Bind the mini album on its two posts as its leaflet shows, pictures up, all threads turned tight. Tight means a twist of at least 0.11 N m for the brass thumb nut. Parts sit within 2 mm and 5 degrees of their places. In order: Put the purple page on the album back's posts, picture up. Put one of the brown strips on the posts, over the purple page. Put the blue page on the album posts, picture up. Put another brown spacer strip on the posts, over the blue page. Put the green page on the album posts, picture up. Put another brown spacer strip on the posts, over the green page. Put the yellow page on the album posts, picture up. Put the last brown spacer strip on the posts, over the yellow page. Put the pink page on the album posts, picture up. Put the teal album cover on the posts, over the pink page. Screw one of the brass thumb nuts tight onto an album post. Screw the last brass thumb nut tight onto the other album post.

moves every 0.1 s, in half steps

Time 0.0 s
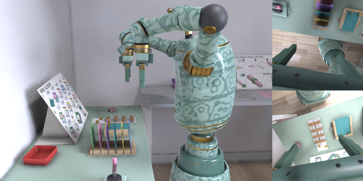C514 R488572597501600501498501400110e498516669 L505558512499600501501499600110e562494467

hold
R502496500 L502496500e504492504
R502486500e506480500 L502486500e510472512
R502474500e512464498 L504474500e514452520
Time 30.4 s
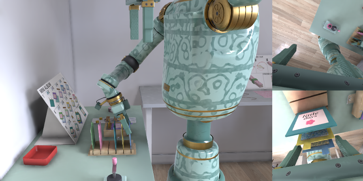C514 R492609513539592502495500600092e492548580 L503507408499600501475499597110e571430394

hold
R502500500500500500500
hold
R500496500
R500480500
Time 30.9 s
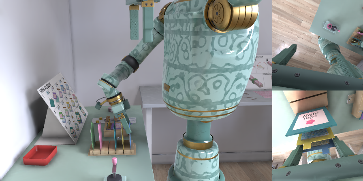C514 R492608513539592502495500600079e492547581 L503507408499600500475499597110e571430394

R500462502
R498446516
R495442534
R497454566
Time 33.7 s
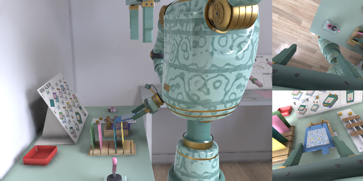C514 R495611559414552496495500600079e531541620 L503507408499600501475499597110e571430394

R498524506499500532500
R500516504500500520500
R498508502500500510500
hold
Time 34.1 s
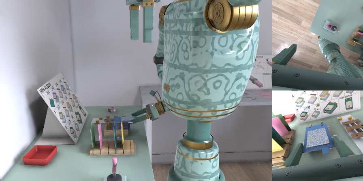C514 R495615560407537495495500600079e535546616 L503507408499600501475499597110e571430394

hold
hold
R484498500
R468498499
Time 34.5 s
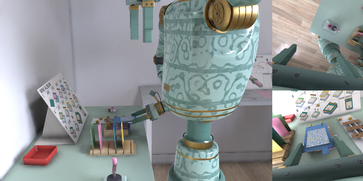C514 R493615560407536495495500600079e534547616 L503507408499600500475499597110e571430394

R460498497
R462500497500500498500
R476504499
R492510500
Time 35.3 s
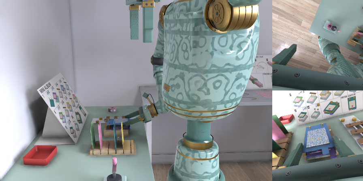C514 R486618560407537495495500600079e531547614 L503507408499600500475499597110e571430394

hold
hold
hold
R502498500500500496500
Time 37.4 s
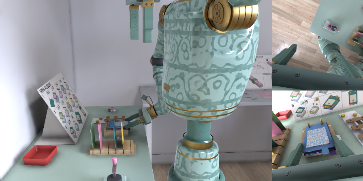C514 R486622560409542495495500600079e531548614 L503507408499600500475499597110e571430394

hold
hold
hold
R502496500500500498500
R502480500500500494500
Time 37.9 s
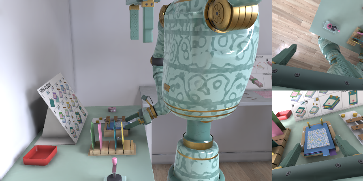C514 R486621560409542495495500600092e530548614 L503507408499600500475499597110e571430394

R502462504500500486500
R498456516501500476500e473450541
R495460528501500468500e465434549
R493476542503500464500
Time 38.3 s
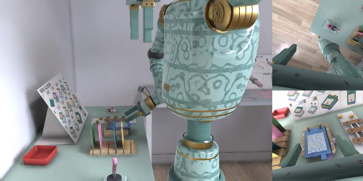C514 R486613563417556496495500600092e526538622 L503507408499600500475499597110e571430394

R493490552503500462500
R491498556501500462500
R491500558501500462500
R493500558501500462500
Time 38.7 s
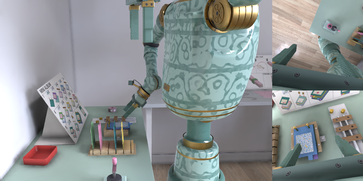C514 R484612575436577497495500600092e520522630 L503507408499600500475499597110e571430394

R493498556501500460500
R495498556503500460500
R495502556503500460500
R497512554503500460500
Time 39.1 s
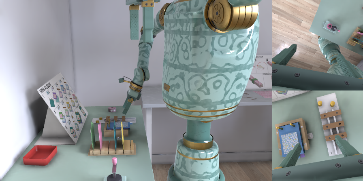C514 R483612586460592498495500600092e517508634 L503507408499600500475499597110e571430394

R497520552501502462497
R497532550501502462500
R497540546503500462497
R499540536501500466500
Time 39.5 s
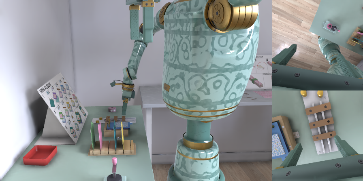C514 R482619597487599500496500600088e514507634 L503507408499600500475499597110e571430394

R501532528501500472500
R504518516500500482500
hold
R502500502
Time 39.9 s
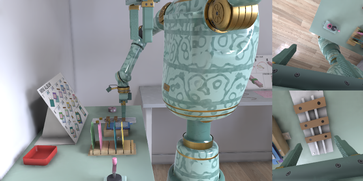C514 R482623601500600499496501600088e512510632 L503507408499600500475499597110e571430394

hold
R500502500
R500516500
R500532502500498500500
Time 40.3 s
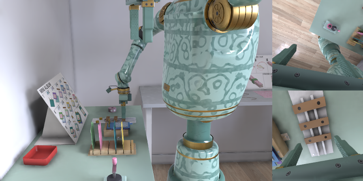C514 R482626601500600500496500600088e512511631 L503507408499600501475499597110e571430394

R500534500
R500526500
R500514500
hold
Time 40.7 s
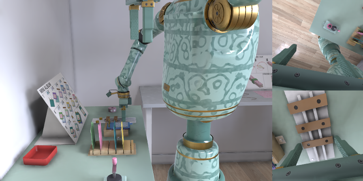C514 R481630601500600500495500600088e511516630 L503507408499600500475499597110e571430394

hold
R500498500500500500488
hold
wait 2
R500498500
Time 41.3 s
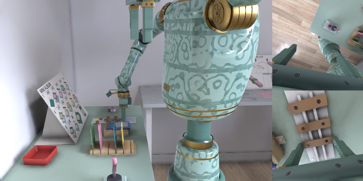C514 R481630601500600500495500600079e511515630 L503507408499600500475499597110e571430394

R500484500
R500466496
R494448482
R487440460
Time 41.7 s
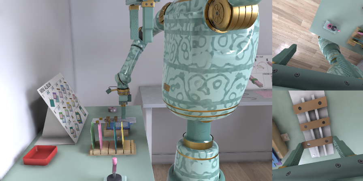C514 R481624600500600500496500600079e512511631 L503507408499600500475499597110e571430394

R479444440
R476454425500498500500
R474470413
R476486407
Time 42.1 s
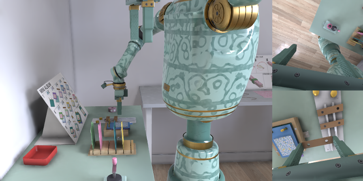C514 R476614585500600500495500600079e508512630 L503507408499600500475499597110e571430394

R476498405
R476502407
R480504418e461540455
R483504432
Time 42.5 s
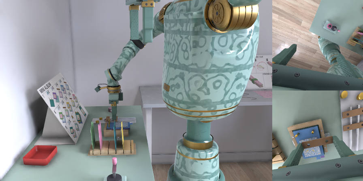C514 R471614566500600500495500600079e500522621 L503507408499600500475499597110e571430394

R491502456
R496500478
R500500492
hold
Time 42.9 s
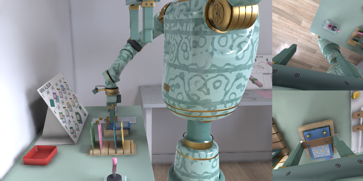C514 R470615559500600500495500600079e498525617 L503507408499600500475499597110e571430394

hold
hold
R494502500
R488504500
R482506500
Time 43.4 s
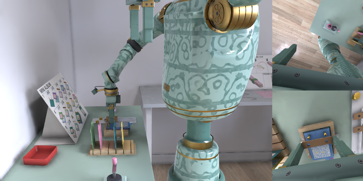C514 R469615559500600500495500600079e497526616 L503507408499600500475499597110e571430394

R482506500500502498500
R490510500
R496512502
R500512502
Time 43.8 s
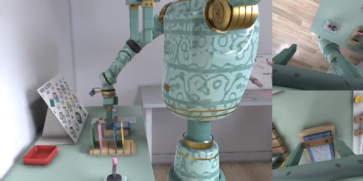C514 R466618559501600500496500600079e496527614 L503507408499600501475499597110e571430394

R502512500
R502512500
R500510500
hold
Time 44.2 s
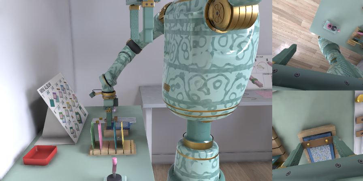C514 R466619559501600500496500600079e496528614 L503507408499600501475499597110e571430394

hold
hold
R500500502
R498494502
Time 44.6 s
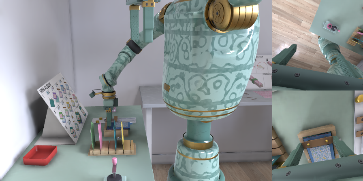C514 R466619559501600500496500600079e496528614 L503507408499600501475499597110e571430394

R498496502
R500502500
R502506500
R502506500
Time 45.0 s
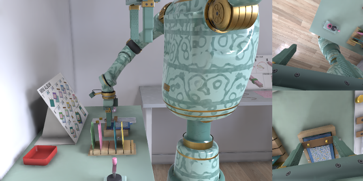C514 R466620559501600500496500600079e496528614 L503507408499600501475499597110e571430394

R500504500
hold
hold
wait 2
R500504500
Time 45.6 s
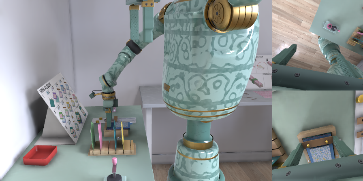C514 R466620559501600500496500600079e496528613 L503507408499600500475499597110e571430394

R502510500
R502514500
R500512500
hold
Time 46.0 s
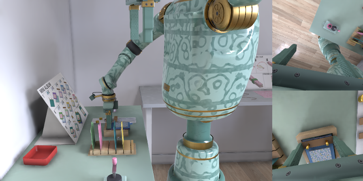C514 R466623559501600500496500600079e496529613 L503507408499600500475499597110e571430394

R500502500500500502513
hold
R502498500
hold
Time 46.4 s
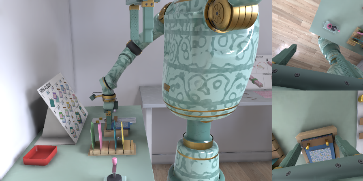C514 R466623559500600500496500600092e497530613 L503507408499600500475499597110e571430394

R500496500
R500480500500500498500
R500458498500500496500
R492438484502498490500
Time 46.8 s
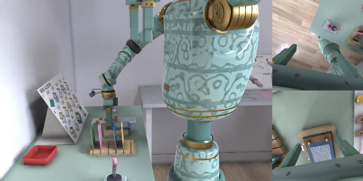C514 R466617559502600500496500600092e496528614 L503507408499600500475499597110e571430394

R483426468502500486500
R473420447500500482500
R465426435500500478500
R464438421500498478500
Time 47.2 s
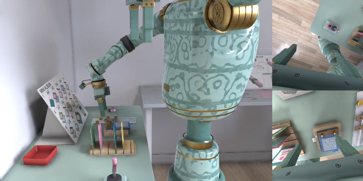C514 R460601547516599501495500600092e488524608 L503507408499600500475499597110e571430394

R468450411500500478503
R474470401502500480500
R478486396502500480500
R484498396500500482500
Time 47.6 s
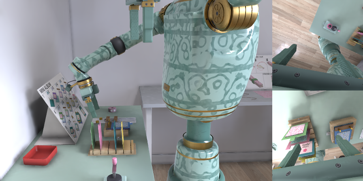C514 R454596526531595502495499600095e476525587 L503507408499600500475499597110e571430395

R486502400500500484503
R490502420500500488500
R493500446500500492500
R497500476
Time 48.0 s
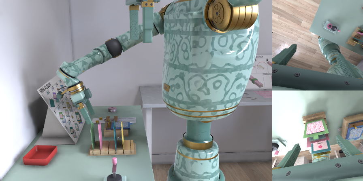C514 R452596511539592503495499600098e472526567 L503507408499600500475499597110e571430395

R498500494498500500500
hold
hold
R500516500500500500497
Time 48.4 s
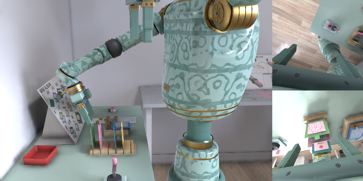C514 R452597511539592502495500600098e472526566 L503507408499600500475499597110e571430394

R502532500500500500494
R502546502
R502548502
R502540502
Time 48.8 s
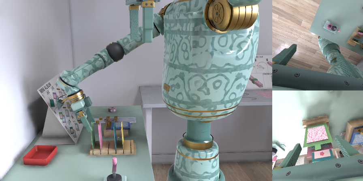C514 R452606511539592502495500600092e474530563 L503507408499600500475499597110e571430394

R502528500
R502514500
hold
hold
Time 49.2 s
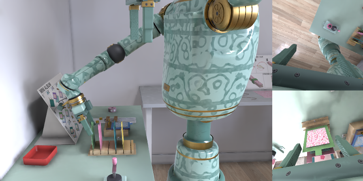C514 R452609511539592502495500600092e475532561 L503507408499600501475499597110e571430394

R500500502500500500482
hold
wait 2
R500496500
R498480500
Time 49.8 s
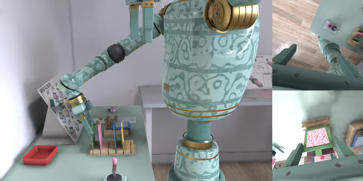C514 R452609511539592502495500600079e475532561 L503507408499600501475499597110e571430394

R498460502
R498446516
R497440534
R497452566e492470572
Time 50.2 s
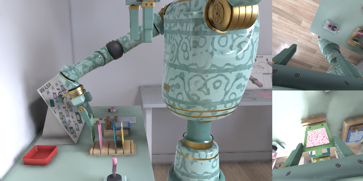C514 R452599515538592502495500600079e473528569 L503507408499600501475499597110e571430394

R498468590500500502500e502474590
R510484598500500510500
R524490593500500520500
R534494573499500528500
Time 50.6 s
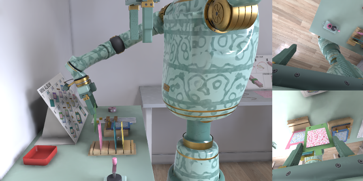C514 R453594534531595501495500600079e476523590 L503507408499600501475499597110e571430394

R539498553499500534500
R541500541499500536500
R543502537499500536500
R541504533497500536500
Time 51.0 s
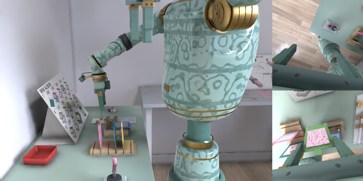C514 R462594544505600501495499600079e486521608 L503507408499600501475499597110e571430394

R541506531497500536500
R539510529499500536500
R539512525499500536500
R538514521499500536500
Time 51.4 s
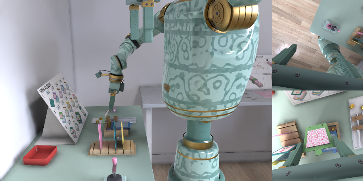C514 R470596550479598499495499600079e496521618 L503507408499600501475499597110e571430394

R538516519497500536500
R536516519497500538500
R534518519499500538500
R534520517499500538500
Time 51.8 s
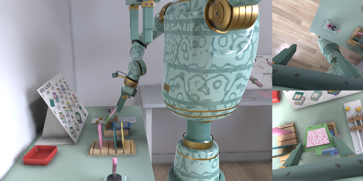C514 R478600554454589498495500600079e505525622 L503507408499600501475499597110e571430394

R532522515499500538500
R530524513497500538500
R530524513497500538500
R530526513499500538500
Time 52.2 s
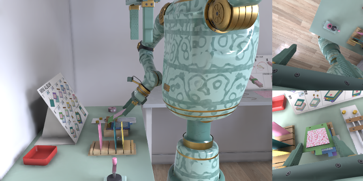C514 R485605557432573497496500600079e513532622 L503507408499600501475499597110e571430394

R528528513499500538500
R528528511499500538500
R528528511499500538500
R526528509499500536500
